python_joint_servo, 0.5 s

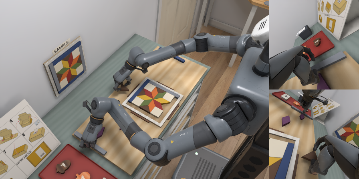R joints 61 25 -62 72 69 -50 -7, 656 59 61, 1 0 -100, 49 87 1, 16, tips 17 23 108, 26 68 109, 6 44 68, -13 41 60. L joints 41 49 -47 77 33 -102 121, 612 422 44, -1 0 -100, 8 -100 0, 15, tips 17 -25 108, 26 -68 109, 6 -44 75, -13 -41 67. Torso joints 675. Camera 133 831 1181, 31 -55 -77, -86 -50 1
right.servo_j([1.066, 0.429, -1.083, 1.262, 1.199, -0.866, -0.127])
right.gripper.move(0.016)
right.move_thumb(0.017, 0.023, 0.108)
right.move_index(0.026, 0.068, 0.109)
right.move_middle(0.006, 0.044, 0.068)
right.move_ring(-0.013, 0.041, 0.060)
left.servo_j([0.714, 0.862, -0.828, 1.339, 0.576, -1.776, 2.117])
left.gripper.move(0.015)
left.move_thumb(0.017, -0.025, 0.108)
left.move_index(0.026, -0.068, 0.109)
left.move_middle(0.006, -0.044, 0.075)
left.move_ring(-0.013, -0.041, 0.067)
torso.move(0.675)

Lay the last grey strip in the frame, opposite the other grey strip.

right.servo_j([0.837, 0.587, -1.130, 1.830, 0.530, -1.118, 0.827])
right.gripper.move(0.002)
right.move_thumb(0.019, 0.030, 0.106)
right.move_index(0.025, 0.060, 0.106)
right.move_middle(0.006, 0.045, 0.064)
right.move_ring(-0.013, 0.042, 0.056)
left.servo_j([0.714, 0.862, -0.829, 1.338, 0.576, -1.775, 2.117])
left.move_ring(-0.013, -0.041, 0.066)
